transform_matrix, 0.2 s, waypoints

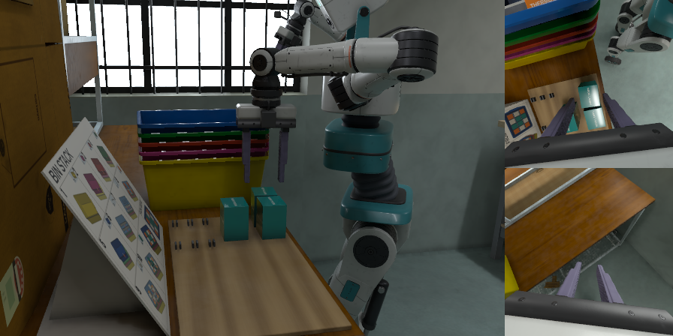R 424 -327 1209, 45 9 -89, -20 -96 -20, 38. L 206 453 1022, 1 0 -100, -90 -43 0, 68. Base. Camera -95 1447 1330, 30 -91 -27, -95 -32 2
right matrix: 0.872 -0.202 0.445 0.424 -0.268 -0.959 0.091 -0.327 0.409 -0.199 -0.891 1.209; gripper: 0.038
left matrix: 0.434 -0.901 0.007 0.206 -0.901 -0.434 -0.004 0.453 0.007 -0.004 -1.000 1.022; gripper: 0.068
base: 0.000 0.000 0.000

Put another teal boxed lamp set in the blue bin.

right matrix: 0.872 -0.202 0.445 0.425 -0.268 -0.959 0.090 -0.327 0.409 -0.198 -0.891 1.209
left matrix: 0.435 -0.900 0.006 0.205 -0.900 -0.435 -0.002 0.454 0.004 -0.004 -1.000 1.021
